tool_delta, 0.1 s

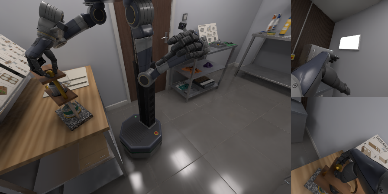R -433 203 453, -3 100 -4, -51 -5 -86, 18, tips 15 30 124, 24 62 125, 6 62 125, -10 43 56, -22 41 51. L 50 105 316, -85 26 -45, -18 67 72, 96, tips 15 12 123, 21 -106 124, 4 -106 125, -13 -107 122, -28 -104 102. Base. Camera 1385, -3 62 78, 100 5 0

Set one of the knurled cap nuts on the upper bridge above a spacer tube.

R498501501500496551486t502517495i498490497m500492497r500500500l500500500 L500500500500500500500 B500500500
